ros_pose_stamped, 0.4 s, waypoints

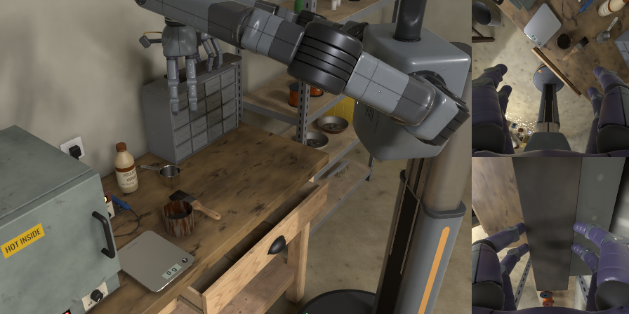R 550 -635 1240, 0 2 -100, 65 -76 -2, 83, tips 22 -52 176, 22 50 176, -22 51 176, -22 -52 176. L 617 -4 1408, 0 0 -100, 0 -100 0, 151, tips 22 88 176, 22 -88 176, -22 -88 176, -22 88 176. Camera 583 1065 1889, -7 -84 -54, -99 10 -2
right_pose: {position: {x: 0.5496, y: -0.6352, z: 1.2402}, orientation: {x: -0.939, y: -0.344, z: -0.002, w: 0.011}}
right_gripper: {position: 0.0832}
right_thumb: {thumb_x: 0.0223, thumb_y: -0.0520, thumb_z: 0.1760}
right_index: {index_x: 0.0221, index_y: 0.0504, index_z: 0.1758}
right_middle: {middle_x: -0.0221, middle_y: 0.0508, middle_z: 0.1757}
right_ring: {ring_x: -0.0221, ring_y: -0.0516, ring_z: 0.1756}
left_pose: {position: {x: 0.6169, y: -0.0038, z: 1.4077}, orientation: {x: -1.000, y: 0.000, z: -0.001, w: 0.000}}
left_gripper: {position: 0.1513}
left_thumb: {thumb_x: 0.0221, thumb_y: 0.0876, thumb_z: 0.1759}
left_index: {index_x: 0.0221, index_y: -0.0876, index_z: 0.1759}
left_middle: {middle_x: -0.0221, middle_y: -0.0876, middle_z: 0.1759}
left_ring: {ring_x: -0.0221, ring_y: 0.0877, ring_z: 0.1759}

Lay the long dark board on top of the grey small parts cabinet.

right_pose: {position: {x: 0.5923, y: -0.6631, z: 1.2193}, orientation: {x: -0.924, y: -0.382, z: 0.000, w: -0.001}}
right_gripper: {position: 0.0683}
right_thumb: {thumb_x: 0.0223, thumb_y: -0.0231, thumb_z: 0.1711}
right_index: {index_x: 0.0221, index_y: 0.0067, index_z: 0.1649}
right_middle: {middle_x: -0.0221, middle_y: 0.0097, middle_z: 0.1667}
right_ring: {ring_x: -0.0221, ring_y: -0.0076, ring_z: 0.1655}
left_pose: {position: {x: 0.6172, y: -0.0025, z: 1.4076}, orientation: {x: -1.000, y: 0.000, z: 0.000, w: 0.000}}
